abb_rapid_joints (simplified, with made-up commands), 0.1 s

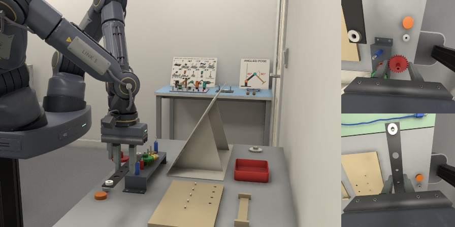R joints 34 42 32 106 -58 51 -56, 448 -272 901, 0 0 -100, -100 0 0, 27. L joints -42 62 -2 98 -24 36 -28, 371 -91 872, 0 1 -100, -100 0 0, 56. Torso joints 580. Base. Camera 783 -1205 1257, -22 95 -21, 97 22 1
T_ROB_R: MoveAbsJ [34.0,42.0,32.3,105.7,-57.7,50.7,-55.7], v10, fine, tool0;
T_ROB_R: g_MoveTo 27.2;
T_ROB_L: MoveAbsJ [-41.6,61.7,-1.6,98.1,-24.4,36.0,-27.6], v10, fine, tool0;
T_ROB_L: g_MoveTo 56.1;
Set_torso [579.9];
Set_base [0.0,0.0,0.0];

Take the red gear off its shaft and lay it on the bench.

T_ROB_R: MoveAbsJ [34.0,42.0,32.3,105.6,-57.6,50.7,-55.7], v10, fine, tool0;
T_ROB_R: g_MoveTo 0.0;
T_ROB_L: MoveAbsJ [-44.5,67.0,-3.1,99.2,-23.9,29.8,-24.7], v300, fine, tool0;
T_ROB_L: g_MoveTo 46.8;
